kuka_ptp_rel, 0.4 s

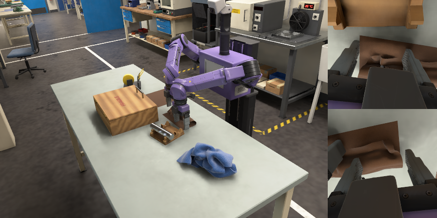R joints 132 -16 48 64 -1 -86 76, 497 108 924, 0 1 -100, 3 -100 -1, 84. L joints 133 41 44 97 -34 -88 66, 524 238 894, 0 0 -100, 3 -100 0, 84. Torso joints 624. Base. Camera 1118 1264 1644, -38 -79 -48, -88 47 -8

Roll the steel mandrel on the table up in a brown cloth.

R: PTP_REL {A1 0.34, A2 0.04, A3 0.20, A4 -0.16, A5 0.28, A6 -0.66, A7 -0.04}
R: GRIP(83.6)
L: PTP_REL {A1 -0.28, A2 -0.06, A3 -0.14, A4 0.05, A5 -0.33, A6 0.47, A7 -0.13}
